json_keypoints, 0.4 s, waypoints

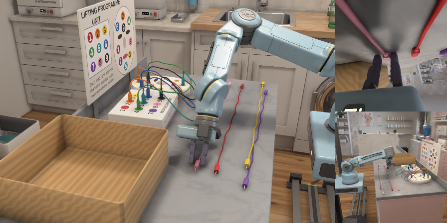R 490 355 16, 0 57 -82, -100 -1 -1, 20. Base. Camera 341 1142 554, 26 -86 -44, -96 -29 0
{"arm": {"points": [489.3, 286.3, 114.8, 509.5, 354.7, 16.3, 469.5, 354.5, 16.1]}, "base": [0.0, 0.0, 0.000]}

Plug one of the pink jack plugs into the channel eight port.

{"arm": {"points": [490.3, 286.2, 113.9, 500.5, 354.5, 15.3, 480.5, 354.4, 15.1]}}
